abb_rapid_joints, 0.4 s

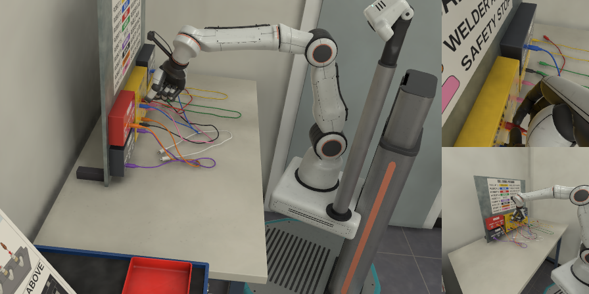R joints -27 12 86 -40 74 96, 663 259 143, 30 51 -81, 33 -85 -41, 0, tips 23 53 154, 26 80 157, 9 64 89, -15 61 80, -31 59 72. Torso joints 310. Base. Camera -102 1474 918, 30 -78 -55, -90 -42 11
MoveAbsJ [-27.3,11.7,86.2,-39.9,73.9,96.0], vmax, fine, tool0;
g_MoveTo 0.0;
Set_thumb [22.7,53.1,154.0];
Set_index [25.8,79.7,157.0];
Set_middle [9.4,63.8,89.2];
Set_ring [-14.8,61.2,79.5];
Set_little [-31.2,59.2,72.2];
Set_torso [310.2];
Set_base [0.0,0.0,0.0];

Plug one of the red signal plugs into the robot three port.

MoveAbsJ [-27.4,11.4,86.5,-39.9,73.7,95.7], vmax, fine, tool0;
Set_thumb [22.6,51.4,154.1];
Set_index [25.7,80.9,157.1];
Set_middle [9.4,63.8,89.3];
Set_ring [-14.3,61.7,78.7];
Set_little [-31.2,59.2,73.2];
Set_base [0.5,0.3,0.0];
